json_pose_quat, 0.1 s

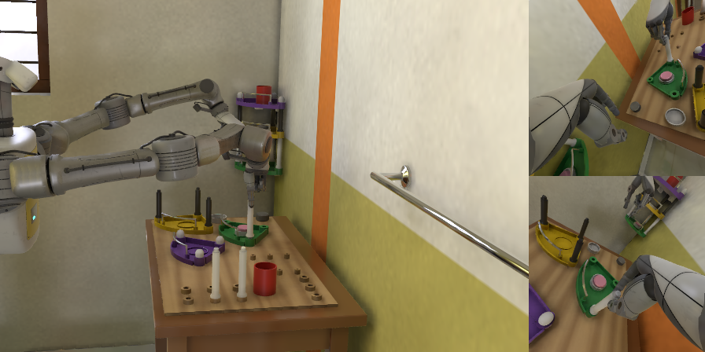R 733 139 148, 0 2 -100, 26 97 2, 4, tips 16 36 134, 17 64 135, 7 49 68, -11 46 60. L 730 506 223, 0 0 -100, -77 64 0, 18, tips 15 -27 134, 16 -75 136, 7 -47 80, -11 -43 71. Base. Camera 364 -1765 663, 20 95 -22, 98 -20 3
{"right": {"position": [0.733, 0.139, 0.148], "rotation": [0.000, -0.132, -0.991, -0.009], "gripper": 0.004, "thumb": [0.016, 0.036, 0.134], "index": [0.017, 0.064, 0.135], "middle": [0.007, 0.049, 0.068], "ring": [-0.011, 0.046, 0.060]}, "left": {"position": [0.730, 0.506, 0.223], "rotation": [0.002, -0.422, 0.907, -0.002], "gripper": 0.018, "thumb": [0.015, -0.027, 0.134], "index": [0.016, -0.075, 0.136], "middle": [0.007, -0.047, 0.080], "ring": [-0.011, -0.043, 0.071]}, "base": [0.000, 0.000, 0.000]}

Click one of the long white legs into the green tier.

{"right": {"gripper": 0.000, "thumb": [0.017, 0.051, 0.129], "index": [0.019, 0.050, 0.130], "middle": [0.007, 0.049, 0.067], "ring": [-0.011, 0.047, 0.059]}, "left": {"position": [0.731, 0.506, 0.223], "gripper": 0.017, "index": [0.016, -0.074, 0.136], "middle": [0.007, -0.047, 0.079], "ring": [-0.011, -0.043, 0.070]}}
